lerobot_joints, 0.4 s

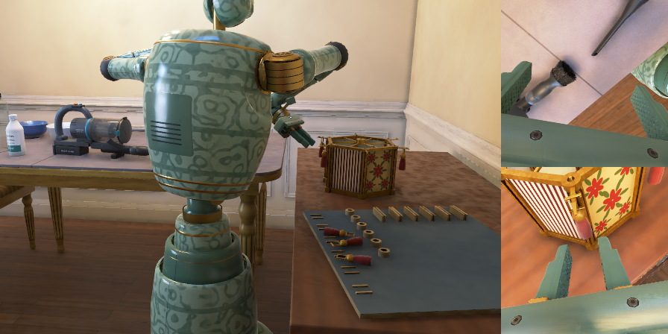R joints 111 4 -126 117 153 -136 -111, 340 -187 126, 0 -83 -56, -100 0 -1, 31. L joints 21 86 8 130 150 -135 62, 341 392 241, 1 0 -100, -50 -87 0, 110. Torso joints 275. Base. Camera -1017 -921 435, 78 57 -25, 59 -81 1
{"right_j1.pos": 111.2, "right_j2.pos": 4.2, "right_j3.pos": -126.0, "right_j4.pos": 116.7, "right_j5.pos": 153.1, "right_j6.pos": -136.4, "right_j7.pos": -110.9, "right_grip.pos": 28, "left_j1.pos": 20.7, "left_j2.pos": 86.1, "left_j3.pos": 8.3, "left_j4.pos": 130.0, "left_j5.pos": 149.7, "left_j6.pos": -135.2, "left_j7.pos": 62.1, "left_grip.pos": 100, "t1.pos": 274.6, "forward.pos": 0.0, "left.pos": 0.0, "turn_left.pos": 0.0}

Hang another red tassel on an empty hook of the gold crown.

{"right_j1.pos": 116.9, "right_j2.pos": 18.2, "right_j3.pos": -110.0, "right_j4.pos": 121.8, "right_j5.pos": 151.7, "right_j6.pos": -125.5, "right_j7.pos": -114.6, "right_grip.pos": 28, "left_j1.pos": 19.8, "left_j2.pos": 85.5, "left_j3.pos": 9.2, "left_j4.pos": 130.0, "left_j5.pos": 149.8, "left_j6.pos": -135.9, "left_j7.pos": 62.4, "left_grip.pos": 100, "t1.pos": 275.6, "forward.pos": 0.0, "left.pos": -0.1, "turn_left.pos": 0.0}
